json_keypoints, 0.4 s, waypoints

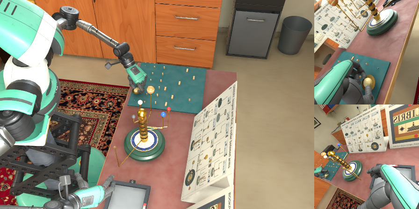R 296 -336 924, -8 88 -48, 96 -5 -27, 96, tips 15 -12 123, 21 106 124, 4 106 125, -13 107 122, -28 104 102. L 445 215 774, 1 0 -100, -65 76 0, 9, tips 18 -29 106, 18 -64 108, 6 -44 68, -10 -40 60, -21 -39 54. Base. Camera 493 -870 1869, 3 67 -74, 100 -7 -2
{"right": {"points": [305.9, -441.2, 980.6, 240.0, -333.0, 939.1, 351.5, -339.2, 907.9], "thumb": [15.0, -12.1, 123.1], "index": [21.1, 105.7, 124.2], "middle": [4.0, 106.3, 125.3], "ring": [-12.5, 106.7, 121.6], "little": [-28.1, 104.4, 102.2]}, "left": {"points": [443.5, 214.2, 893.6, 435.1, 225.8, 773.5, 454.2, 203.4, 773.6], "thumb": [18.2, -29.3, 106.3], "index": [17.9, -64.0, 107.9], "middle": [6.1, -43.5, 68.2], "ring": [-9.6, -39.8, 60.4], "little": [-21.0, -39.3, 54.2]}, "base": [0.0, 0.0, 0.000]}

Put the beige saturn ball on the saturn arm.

{"right": {"points": [305.1, -441.3, 981.7, 239.4, -333.4, 939.1, 351.1, -339.8, 908.6], "thumb": [14.9, -12.0, 123.1], "index": [21.1, 105.6, 124.3], "ring": [-12.6, 106.7, 121.6]}, "left": {"points": [433.6, 194.5, 938.9, 428.1, 202.0, 818.9, 441.1, 186.9, 819.0], "thumb": [18.0, -33.9, 104.2], "index": [18.5, -58.9, 105.5], "middle": [6.1, -43.6, 63.9], "ring": [-9.6, -40.8, 57.3], "little": [-21.1, -40.6, 51.2]}, "base": [0.1, 0.3, 0.000]}
